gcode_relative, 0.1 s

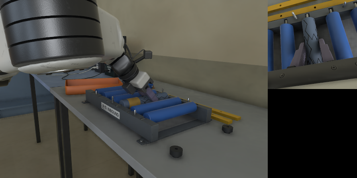R 699 -2 851, 68 8 -73, 13 -99 2, 33. Base. Camera 342 -560 1043, 45 86 -24, 89 -46 2

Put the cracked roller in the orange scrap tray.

G91 G1 X-0.5 Y1.3 Z14.0 A0.0 B0.0 C0.0 S22.5
